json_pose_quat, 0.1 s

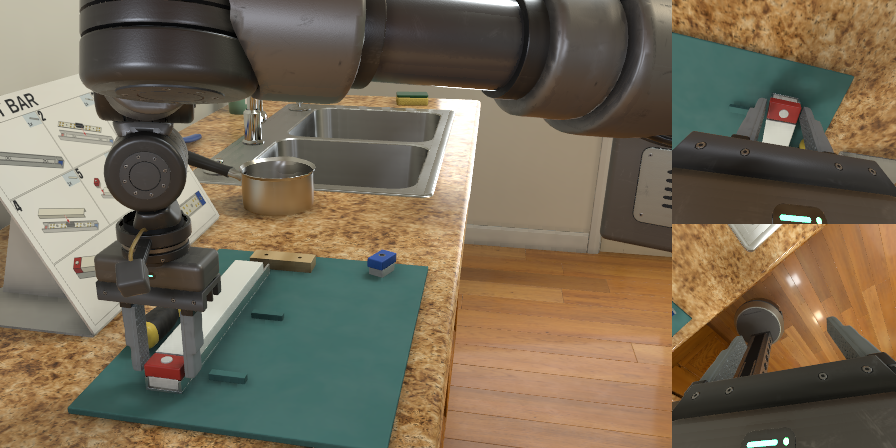R 409 -376 313, 0 0 -100, 0 -100 0, 110. L 483 428 39, 1 0 -100, 93 36 1, 47. Camera -13 859 427, 52 -78 -35, -83 -55 0
{"right": {"position": [0.409, -0.376, 0.313], "rotation": [0.000, 1.000, 0.000, 0.000], "gripper": 0.110}, "left": {"position": [0.483, 0.428, 0.039], "rotation": [0.003, 0.567, 0.824, 0.001], "gripper": 0.047}}

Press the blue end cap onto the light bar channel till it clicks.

{"left": {"position": [0.483, 0.427, 0.050], "rotation": [0.003, 0.571, 0.821, 0.001]}}
